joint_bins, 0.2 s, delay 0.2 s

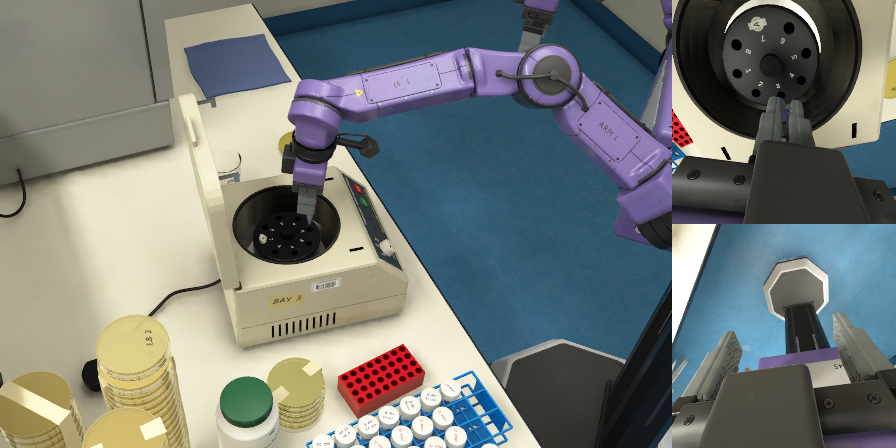R joints 145 9 79 84 104 119 -148, 356 46 390, 0 0 -100, 0 -100 0, 94. L joints 126 -11 -44 62 70 -91 10, 626 371 201, 7 -1 -100, 27 -96 3, 9. Torso joints 784. Camera 279 1235 1150, 22 -65 -73, -93 -37 4

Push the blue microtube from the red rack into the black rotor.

128 128 128 128 128 128 128 255 128 128 128 128 128 129 128 22 128
